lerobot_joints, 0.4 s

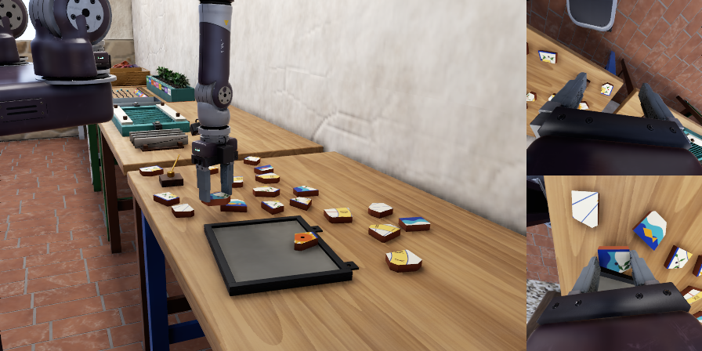R joints 0 45 31 106 -3 -3 92, 359 -189 67, 0 0 -100, 100 2 0, 54. L joints 12 5 31 128 0 16 -12, 297 239 239, 0 0 -100, 0 100 0, 94. Torso joints 874. Base. Camera -313 -1026 431, 67 68 -29, 72 -70 1
{"right_j1.pos": 0.2, "right_j2.pos": 45.1, "right_j3.pos": 31.4, "right_j4.pos": 106.3, "right_j5.pos": -3.2, "right_j6.pos": -3.1, "right_j7.pos": 91.6, "right_grip.pos": 57, "left_j1.pos": 11.9, "left_j2.pos": 4.9, "left_j3.pos": 31.1, "left_j4.pos": 128.3, "left_j5.pos": 0.2, "left_j6.pos": 16.0, "left_j7.pos": -12.0, "left_grip.pos": 100, "t1.pos": 874.3, "forward.pos": 0.0, "left.pos": 0.0, "turn_left.pos": 0.0}

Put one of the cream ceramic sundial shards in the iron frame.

{"right_j1.pos": 16.9, "right_j2.pos": 43.3, "right_j3.pos": 34.0, "right_j4.pos": 110.4, "right_j5.pos": 2.0, "right_j6.pos": -8.0, "right_j7.pos": 88.2, "right_grip.pos": 44, "left_j1.pos": 11.9, "left_j2.pos": 4.8, "left_j3.pos": 31.6, "left_j4.pos": 128.0, "left_j5.pos": 0.0, "left_j6.pos": 16.0, "left_j7.pos": -11.9, "left_grip.pos": 100, "t1.pos": 874.8, "forward.pos": 0.0, "left.pos": 0.0, "turn_left.pos": 0.0}
